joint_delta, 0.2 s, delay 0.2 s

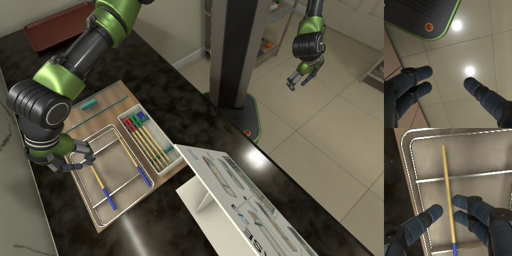R joints 27 29 53 -17 -49 -150, 605 -512 275, -5 6 -100, -64 76 8, 12, tips 0 -15 146, 12 14 147, -12 14 147. L joints -12 -29 85 -34 -82 -46, 173 264 109, 0 1 -100, -34 94 1, 40, tips 0 29 146, 12 -28 147, -12 -28 147. Torso joints 807. Base. Camera 780 -157 773, -50 -7 -86, -3 100 -6

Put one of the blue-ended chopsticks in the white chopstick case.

R498499498496505504501t500501500i500500500m500500500 L500500500500500500499t500500499i500500500m500500500 B500500500
